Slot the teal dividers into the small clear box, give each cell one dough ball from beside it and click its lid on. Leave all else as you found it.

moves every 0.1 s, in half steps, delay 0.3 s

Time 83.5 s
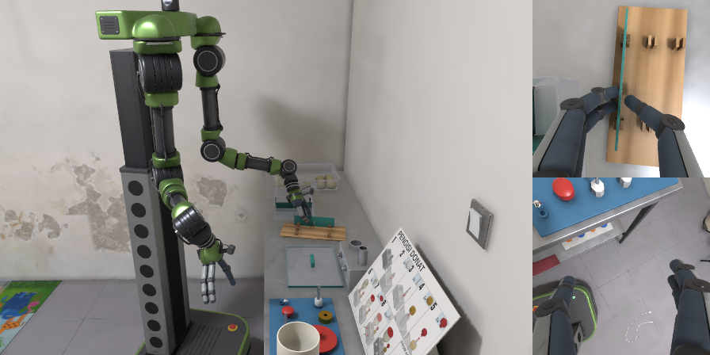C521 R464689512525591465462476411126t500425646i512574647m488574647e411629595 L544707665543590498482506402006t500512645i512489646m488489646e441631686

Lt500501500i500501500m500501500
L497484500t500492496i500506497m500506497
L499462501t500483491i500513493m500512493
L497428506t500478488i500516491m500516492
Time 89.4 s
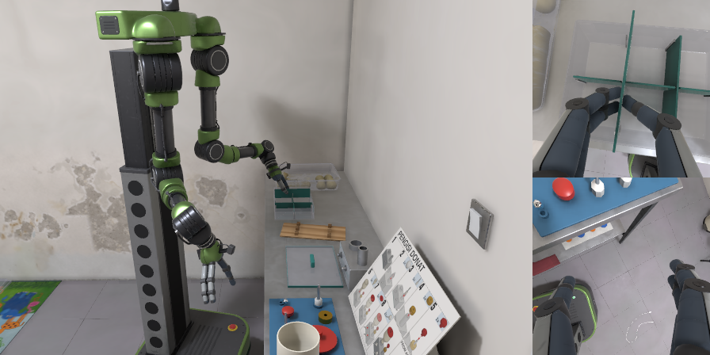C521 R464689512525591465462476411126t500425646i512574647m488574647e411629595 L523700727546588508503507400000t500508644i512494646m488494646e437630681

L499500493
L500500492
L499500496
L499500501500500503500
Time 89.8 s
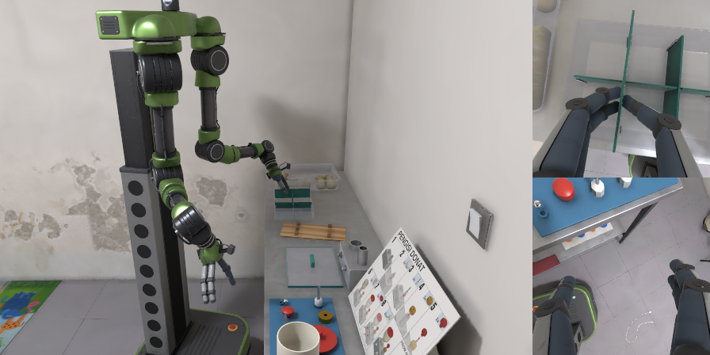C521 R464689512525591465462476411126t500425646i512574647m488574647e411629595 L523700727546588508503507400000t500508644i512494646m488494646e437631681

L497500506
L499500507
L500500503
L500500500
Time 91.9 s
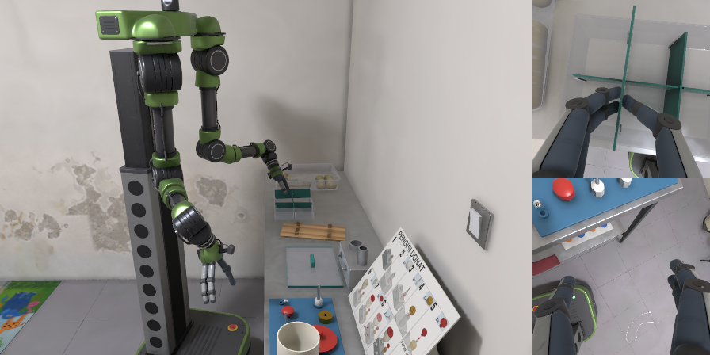C521 R464689512525591465462476411126t500425646i512574647m488574647e411629595 L524701727542590508503508400000t500508644i512494646m488494646e439631682

hold
L497498500500500497500
hold
L497498500500498497500
L499498501500496497500
L499498501500496500500
L499498501500496500500
L499500501500498503500t500483492m500517491
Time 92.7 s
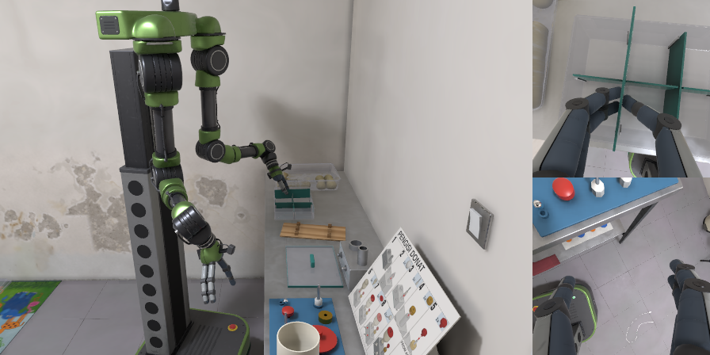C521 R464689512525591465462476411126t500425646i512574647m488574647e411629595 L523701727543590508503507400000t500508644i512494646m488494646e438631681

L500500500500500503500
L500500500500502503500
hold
L500500500
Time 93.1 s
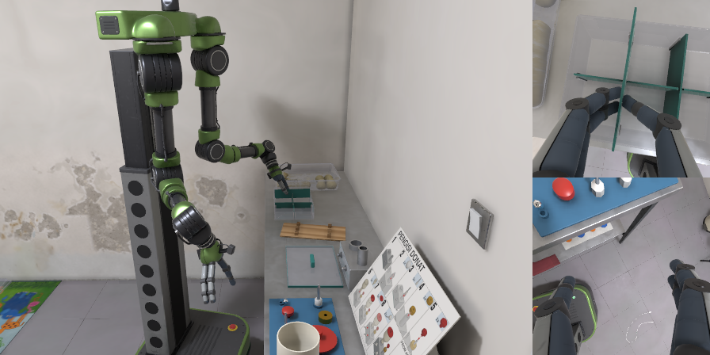C521 R464689512525591465462476411126t500425646i512574647m488574647e411629595 L523701727543590509505507400000t500508644i512494646m488494646e438631681

L500500500500500503500
L500502500500498503500
hold
L500502500500500503500
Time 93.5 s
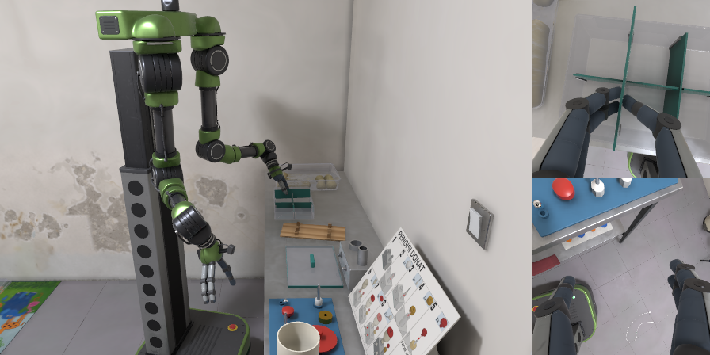C521 R464689512525591465462476411126t500425646i512574647m488574647e411629595 L523701727542590509504508400000t500508644i512494646m488494646e438631682

hold
L501500501501502504500
L500502500
L500502500500500503500
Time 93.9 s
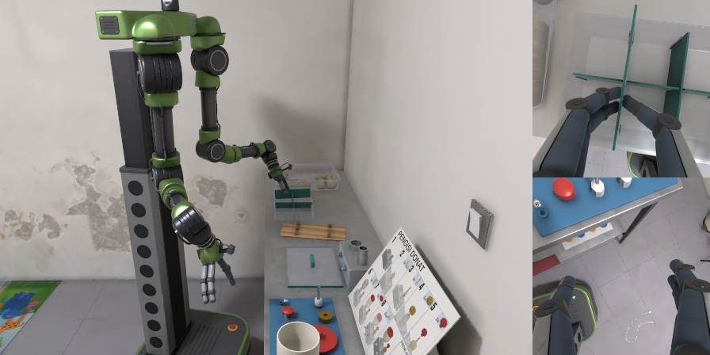C521 R464689512525591465462476411126t500425646i512574647m488574647e411629595 L524701727541591509505508400000t500508644i512494645m488494646e439631682

hold
L500500500
hold
hold
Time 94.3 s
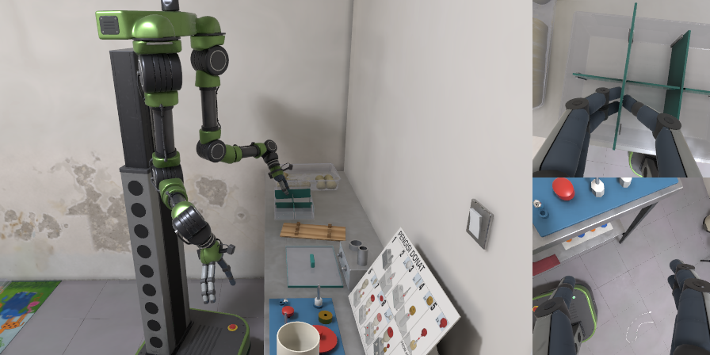C521 R464689512525591465462476411126t500425646i512574647m488574647e411629595 L524701727540591509504508400000t500508644i512494645m488494646e439631683

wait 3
L497498500500500500500
L496498501499500496500
L496498501500498494500
L496498501500496494500
hold
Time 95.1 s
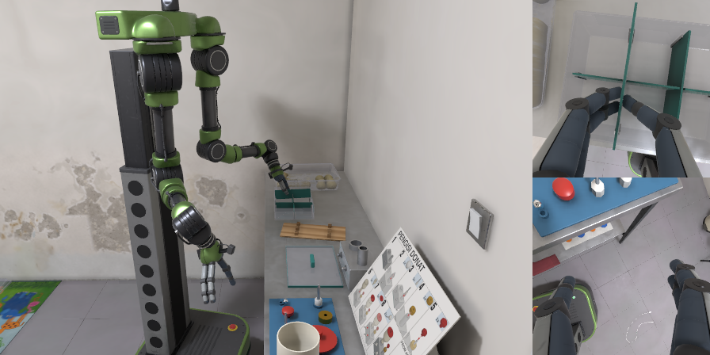C521 R464689512525591465462476411126t500425646i512574647m488574647e411629595 L524701727540591509504508400000t500508644i512494645m488494646e439631682

L497498503
hold
L499498501
hold
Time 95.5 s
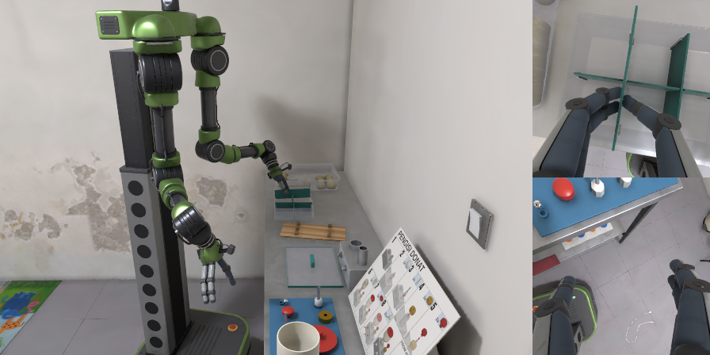C521 R464689512525591465462476411126t500425646i512574647m488574647e411629595 L523701727543590509506507400000t500508644i512494645m488494646e438631681

hold
hold
hold
hold
hold
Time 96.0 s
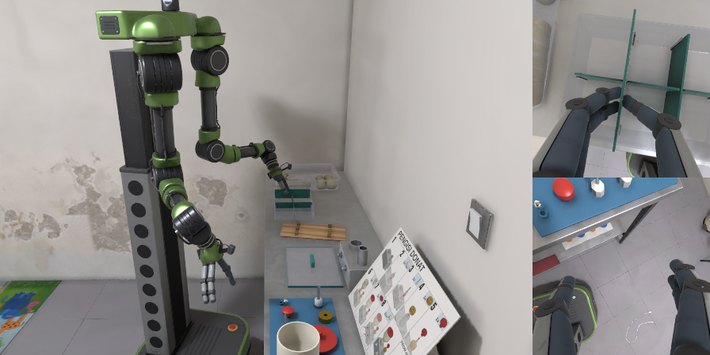C521 R464689512525591465462476411126t500425646i512574647m488574647e411629595 L523701727542590509506508400000t500508644i512494646m488494646e438631681

L499512501500500497500
L497524500
L499536499
L499536499
L499532499
L497522500
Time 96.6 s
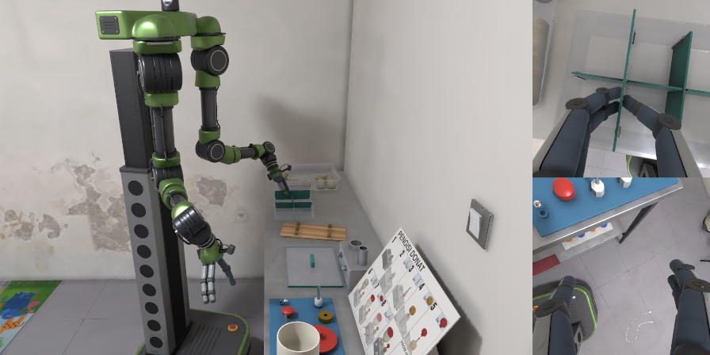C521 R464689512525591465462476411126t500425646i512574647m488574647e411629595 L523704727543590509506507400000t500508644i512494646m488494646e438631682

L497514500
L497508500
hold
hold
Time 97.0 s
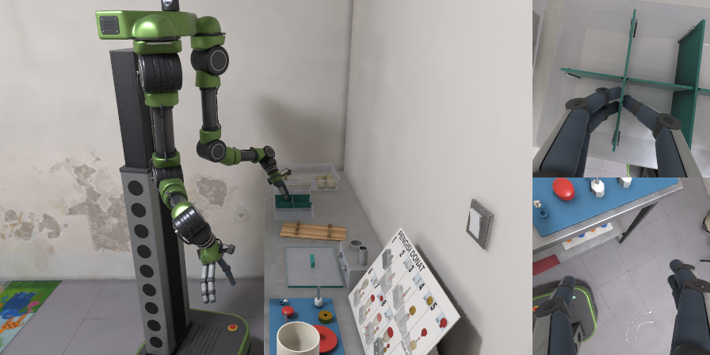C521 R464689512525591465462476411126t500425646i512574647m488574647e411629595 L523708727543590509506507400000t500508644i512494646m488494646e439631683

hold
Lt500491496i500508496m500509496
Lt500501500i500501500m500501500
Lt500502500i500499500m500499500
Lt500502500i500497500m500497500
Lt500503500i500496500m500496500
L500500500t500507500i500491500m500491500
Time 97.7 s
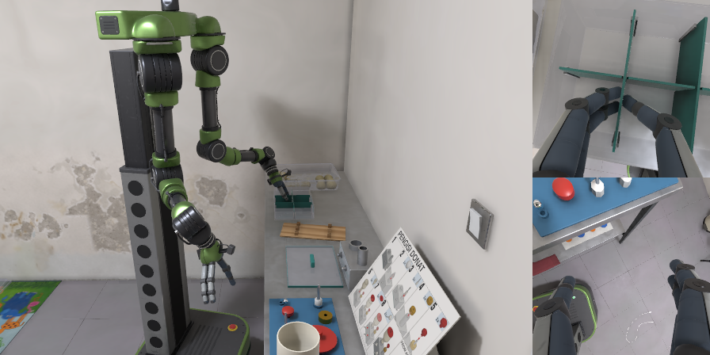C521 R464689512525591465462476411126t500425646i512574647m488574647e411629595 L523709727544589509506508400000t500510644i512493646m488493646e439631683

hold
Lt500505501i500494501
Li500496501m500497501
hold
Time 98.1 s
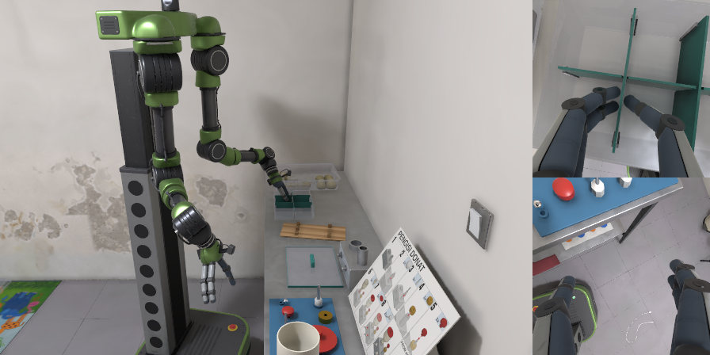C521 R464689512525591465462476411126t500425646i512574647m488574647e411629595 L523709727543590509506507400011t500515644i512487646m488487646e439631683

hold
Lt500501500
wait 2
L497496500
L497490500
L499480501
L499466501
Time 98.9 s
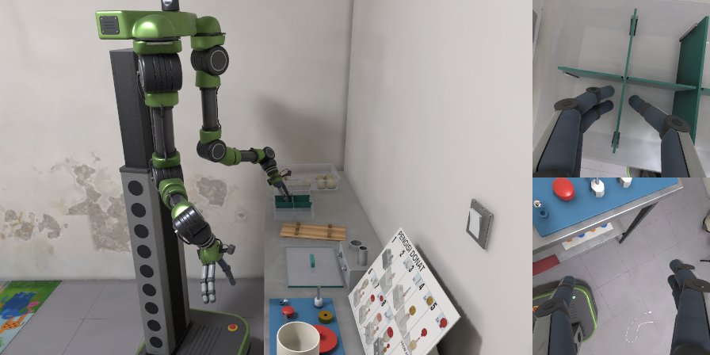C521 R464689512525591465462476411126t500425646i512574647m488574647e411629595 L523709727543590509506507400020t500519645i512482647m488482647e439631683

L499448501
L499428501
L499422501
L499430501
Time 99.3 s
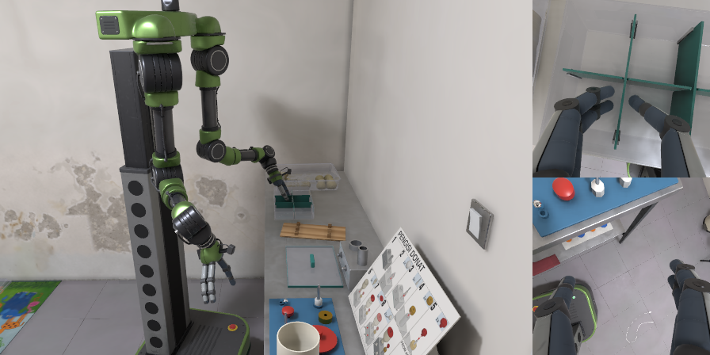C521 R464689512525591465462476411126t500425646i512574647m488574647e411629595 L523705727543590509506507400020t500519645i512482647m488482647e438631682

L499448501
L499466501
L499478501
L499488501
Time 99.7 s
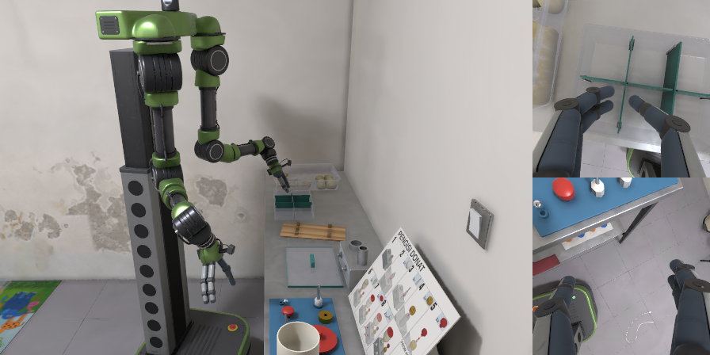C521 R464689512525591465462476411126t500425646i512574647m488574647e411629595 L523693728543590510506508400020t500519645i512482647m488482647e437630680

L500492500
hold
hold
hold
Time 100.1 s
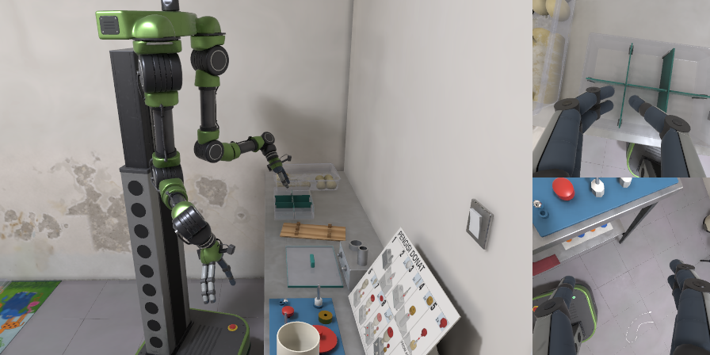C521 R464689512525591465462476411126t500425646i512574647m488574647e411629595 L523690728543590509506507400020t500519645i512482647m488482647e437630680

B500501500
B498509500
B495523500
B492538500
B490548500
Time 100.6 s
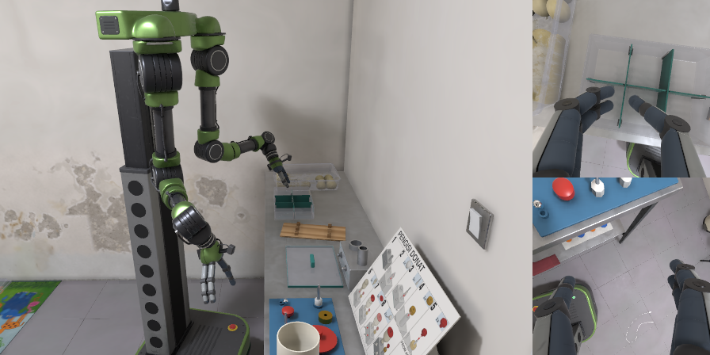C521 R464689512525591465462476410126t500425646i512574647m488574647e411629596 L524689728543590510506508400020t500519645i512482647m488482647e437630681

B489552500
B490547500
B493536500
B496519500
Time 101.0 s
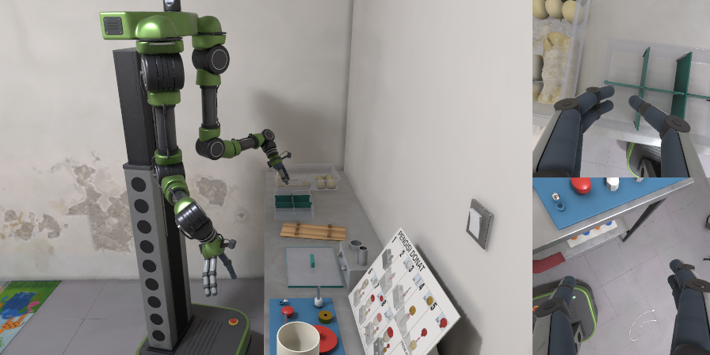C521 R464690528525591466462476410126t500425646i512574647m488574647e411629614 L524689744543590510506508400020t500519645i512482647m488482647e437630700

L497492483
hold
hold
hold
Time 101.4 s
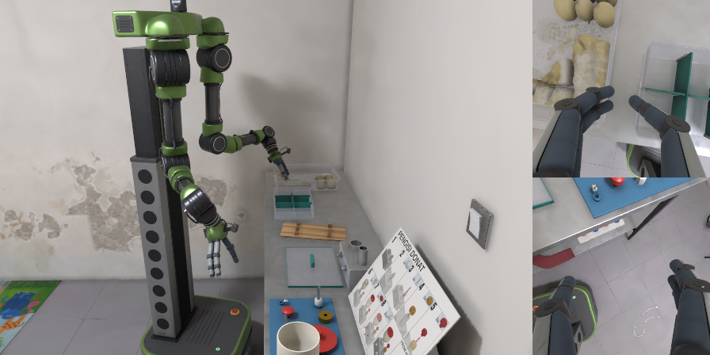C521 R464688543525590465462475411126t500425646i512574647m488574647e412629624 L524690759543590509506507400020t500519645i512482647m488482647e437630710

hold
hold
hold
hold
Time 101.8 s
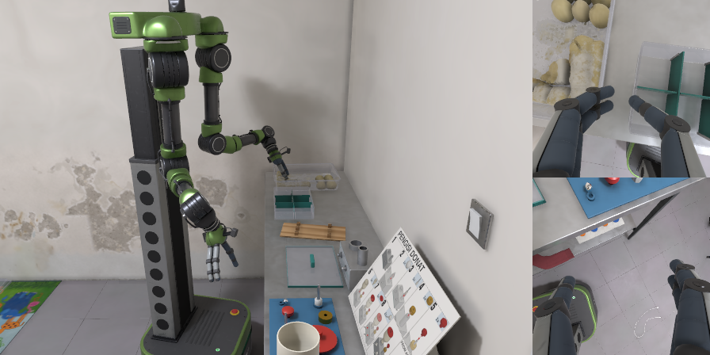C521 R464690539525591466462476410126t500425646i512574647m488574647e411629623 L524689756543590510506508401020t500519645i512482647m488482647e437630709

hold
hold
hold
hold
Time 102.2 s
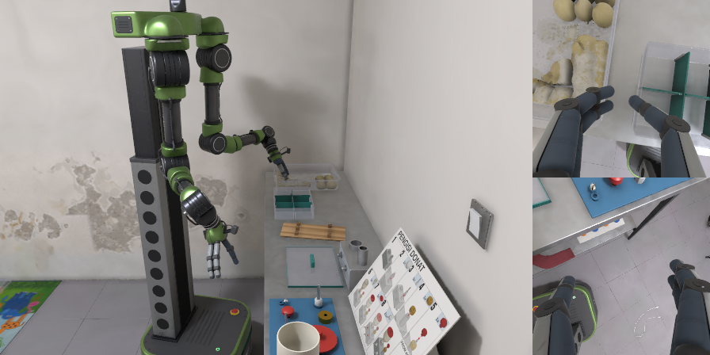C521 R464689541525591465462476411126t500425646i512574647m488574647e411629624 L524690757543590509506507400020t500519645i512482647m488482647e437630709

hold
R499502501 L499498501
R497510500e500510500 Le500510500
R499518499e500518500 Le499518499
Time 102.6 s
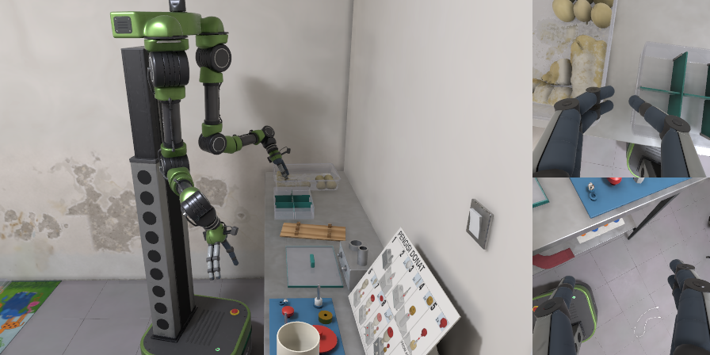C521 R464689541525591465462476411126t500425646i512574647m488574647e411629624 L524690757543590509506507400020t500519645i512482647m488482647e437630709

R499526499e500528500 Le499528499
R500532500e500534500 Le499534499
R499538501e500540500 Le499540499
R499544501e500546500 Le500546500
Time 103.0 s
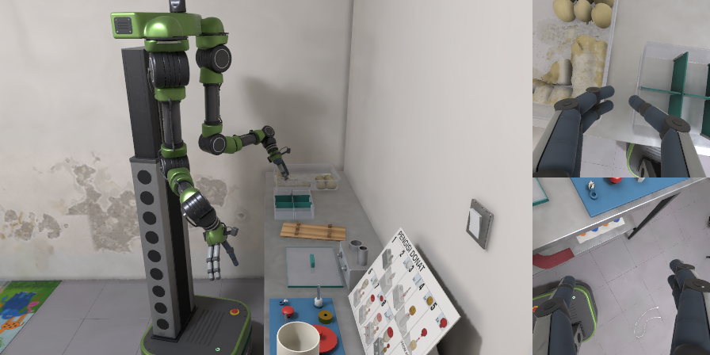C521 R464691541524591465462476411126t500425646i512574647m488574647e411631624 L524690757543590509506507400020t500519645i512482647m488482647e437633709

R497548500e500550500 Le501550501
R499550499e500552500 Le501552501
R499552499e500552500 Le503554503
R500552500e500554500 Le504554504
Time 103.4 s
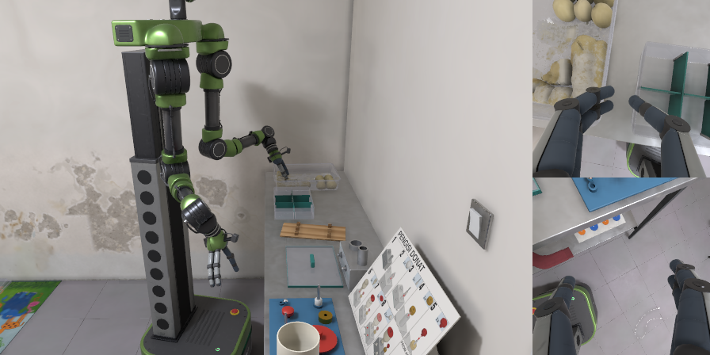C521 R464698541525591465462476411126t500425646i512574647m488574647e411639624 L524689757543590510506508400020t500519645i512482647m488482647e437640709

R499552501e500554500 Le506554506
R499550501e500554500 Le506554506
R497546500e500548500 Le506550506
R497540500e500542500 Le506544506
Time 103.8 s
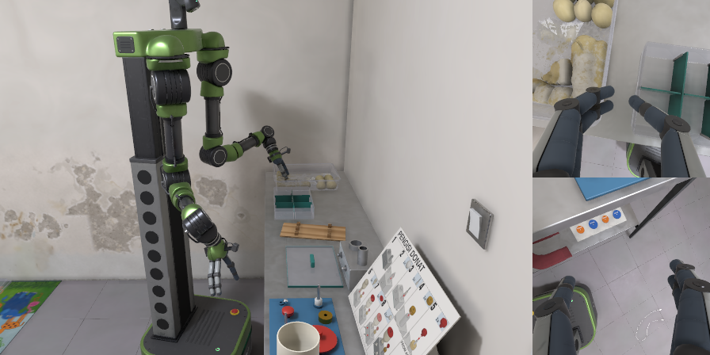C521 R464707541525591465462476411126t500425646i512574647m488574647e411648624 L524689757543590510506508400020t500519645i512482647m488482647e437649710

R497534500e500536500 Le506536506
R500528500e500528500 Le504528504
R500520500e500520500 L497502500
hold
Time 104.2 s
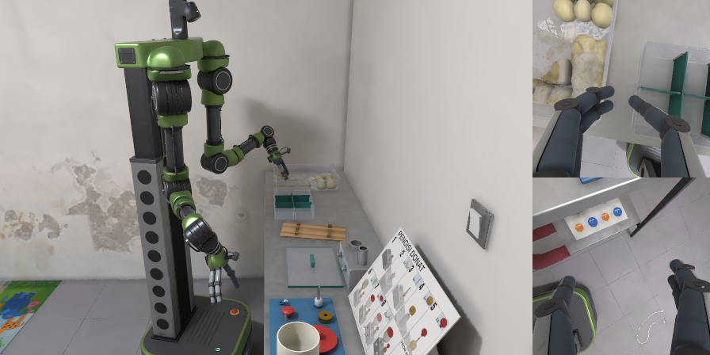C521 R464715541525591465462476411126t500425646i512574647m488574647e411655624 L524689757543590510506508400020t500519645i512482647m488482647e438657711

hold
R497502500 L500500500
hold
hold
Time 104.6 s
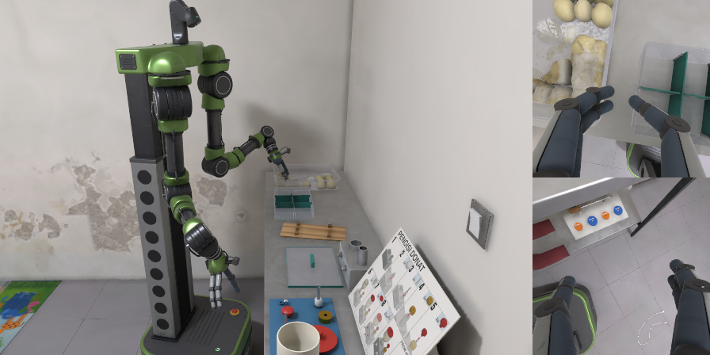C521 R465718541525591465462476411126t500425646i512574647m488574647e411658624 L524689757543590509506507400020t500519645i512482647m488482647e439659711

hold
L514498508497492503500t500502500i500498500m500498500
L533498518493484507500t500510500i500490500m500490500
L557496531489474511500t500518500i500482500m500482500
L571496539486468514500t500516500i500483500m500483500
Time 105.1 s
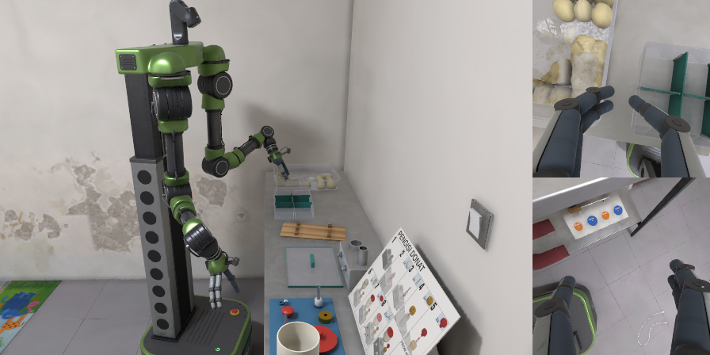C521 R464718541525591465462476411126t500425646i512574647m488574647e411658624 L524690757543590509506507400020t500519645i512482647m488482647e439659711

L581496544482464516500
L584498547482462516500
L585498545480462514500
L584500547479462513500
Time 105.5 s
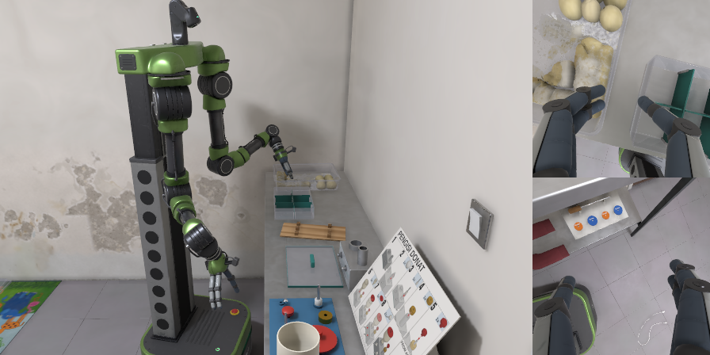C521 R464718541525591465462476411126t500425646i512574647m488574647e411658624 L533689762536593510521502402053t500536645i512465647m488466647e449659720

L582502545475464511500
L579504545472464511500
L576506545469466509500
L574510542467466507500
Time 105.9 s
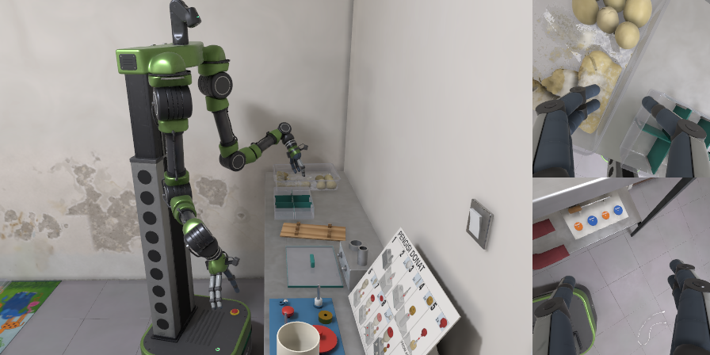C521 R464718541525591465462476411126t500425646i512574647m488574647e411658624 L548690770526597505542493409058t500538645i512463647m488463647e463656731

L571518539467468507500
L568530534470470507500
L559544523477478506500
L544556510483484503500
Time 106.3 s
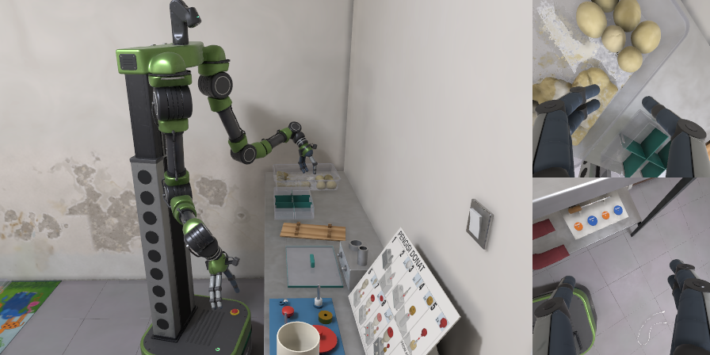C521 R464718541525591465462476411126t500425646i512574647m488574647e411658624 L561691777520598491560481422058t500538645i512463647m488463647e475650742

L527550499
L514536494497496500500
L506520494500498500500
L501510496
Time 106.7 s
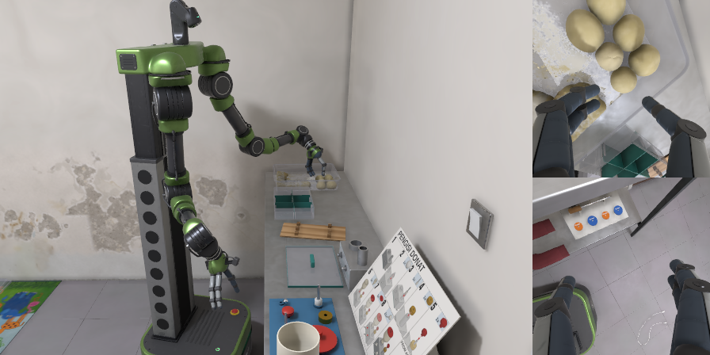C521 R464718541524591465462476411126t500425646i512574647m488574647e411658624 L571699780518596480570473434058t500538645i512463647m488463647e482644748

hold
L499500499
hold
hold
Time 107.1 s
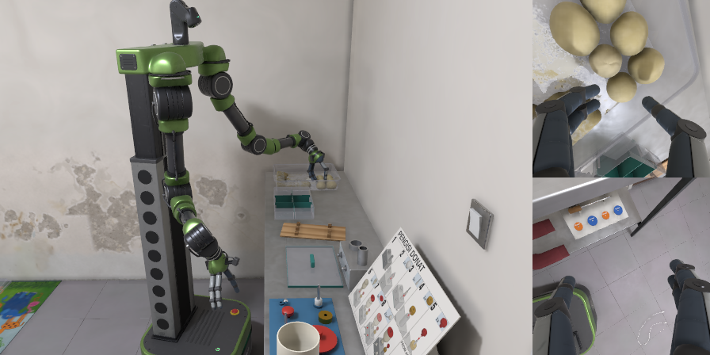C521 R464718541525591465462476411126t500425646i512574647m488574647e411658624 L572703780518596479571473435058t500538645i512463647m488463647e483644748

hold
hold
L497498497
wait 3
L501514496
L506532492
L507542490
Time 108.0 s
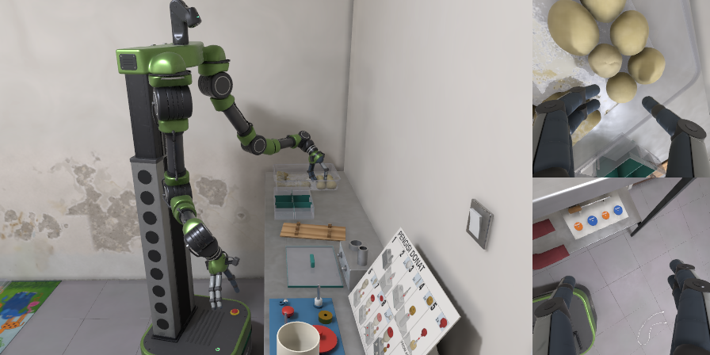C521 R464718541524591465462476411126t500425646i512574647m488574647e411658624 L572703779518596480571473435058t500538645i512463647m488463647e483644748

L507540490
L504530493
L501520493
L499512493
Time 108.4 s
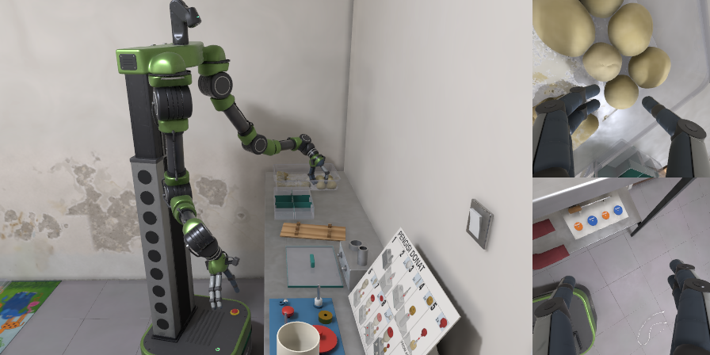C521 R464718541524591465462476411126t500425646i512574647m488574647e411658624 L573709778518596479571473435058t500538645i512463647m488463647e485643748

R499500499 L497510494
Lt500502500
Lt500503500
Lt500503501m500499500
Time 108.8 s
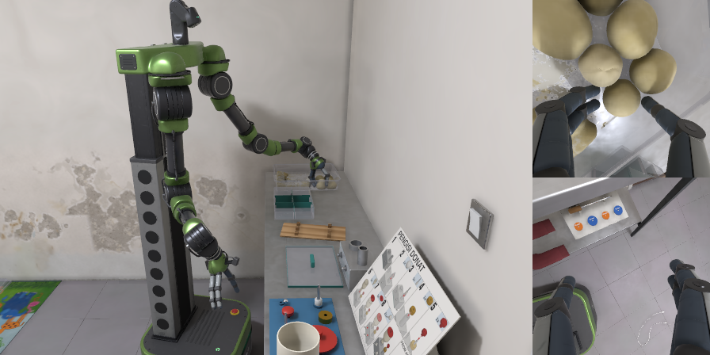C521 R464718541525591465462476411126t500425646i512574647m488574647e411658624 L574711778519596480571473435057t500537645i512463646m488463647e485642749

hold
Lt500503501
Li500498501
L496498496t500504500
L492482500m500498500
L489468503
L487458507t500504500m500499500
L487462507t500501500m500501500
